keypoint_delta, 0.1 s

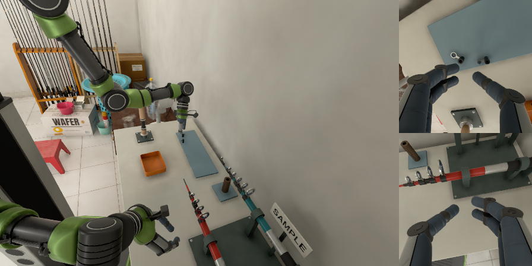R -30 570 266, 61 78 16, 28 -2 -96, 20, tips 0 -19 145, 12 18 146, -12 17 147. L -42 672 899, 0 99 15, -7 15 -99, 21, tips 0 20 145, 12 -18 146, -12 -18 146. Base. Camera 747, 5 61 79, 100 -9 0

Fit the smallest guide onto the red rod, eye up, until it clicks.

R500500500499500505501500496t500500500i500500500m500500500 L516515519474498498468501490t500500500i500499500m500501500 B500500500
